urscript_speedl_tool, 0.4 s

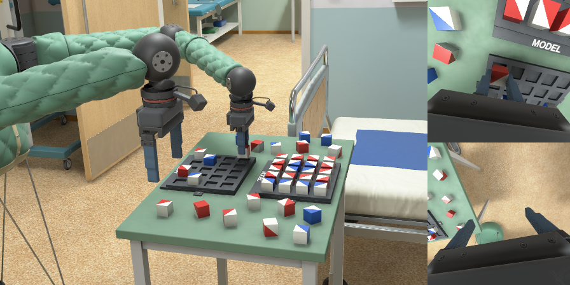R -116 426 1046, 0 100 0, -31 0 -95, 110. L 57 639 1663, 0 100 0, -30 0 -95, 31. Camera 695, -2 35 94, 100 5 0

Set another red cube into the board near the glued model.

speedl(in_tool([-0.001, 0.001, -0.001, 0.00, 0.00, 0.00]), a=5) # right
rq_move(0) # right
speedl(in_tool([-0.001, 0.003, 0.014, 0.00, 0.00, 0.00]), a=5) # left
rq_move(206) # left
